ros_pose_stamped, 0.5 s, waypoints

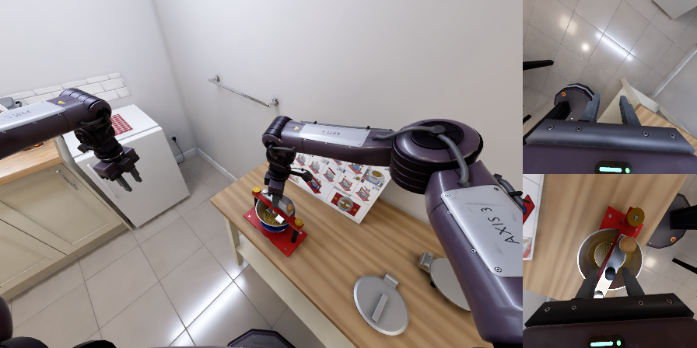R 557 -16 193, -1 1 -100, -98 18 1, 46. L 541 490 250, 0 0 -100, 98 -21 0, 36. Base. Head 4 45. Camera 139 9 733, 71 5 -71, 7 -100 0
right_pose: {position: {x: 0.5570, y: -0.0162, z: 0.1930}, orientation: {x: 0.640, y: -0.768, z: -0.004, w: 0.000}}
right_gripper: {position: 0.0460}
left_pose: {position: {x: 0.5409, y: 0.4899, z: 0.2496}, orientation: {x: 0.779, y: 0.627, z: -0.001, w: 0.001}}
left_gripper: {position: 0.0356}
base: {forward: 0.0000, left: 0.0000, turn_left: 0.000}
head: {pan: 0.075, tilt: 0.781}

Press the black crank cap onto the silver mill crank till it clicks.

right_pose: {position: {x: 0.5570, y: -0.0161, z: 0.2083}, orientation: {x: 0.640, y: -0.768, z: -0.002, w: -0.002}}
right_gripper: {position: 0.0498}
left_pose: {position: {x: 0.5407, y: 0.4890, z: 0.2500}, orientation: {x: 0.779, y: 0.627, z: -0.001, w: 0.003}}
base: {forward: -0.0001, left: 0.0003, turn_left: 0.000}
